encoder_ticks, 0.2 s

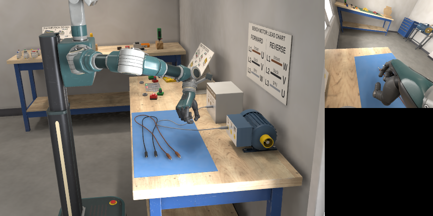R joints 101 49 -119 88 -107 104 -6, 545 -391 935, 25 -22 -94, -65 -76 1, 8, tips 17 31 106, 18 63 108, 6 44 74, -10 40 66, -22 39 59. Torso joints 686. Base. Camera 300 -1788 1502, 8 94 -33, 99 -9 -4
3198,2610,696,3044,834,3227,1977,8,17,31,106,18,63,108,6,44,74,-10,40,66,-22,39,59,686,0,0,2048

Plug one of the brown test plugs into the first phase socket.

3184,2644,705,3067,881,3270,2081,8,18,31,106,18,63,108,6,44,74,-10,40,66,-21,39,58,686,0,0,2048
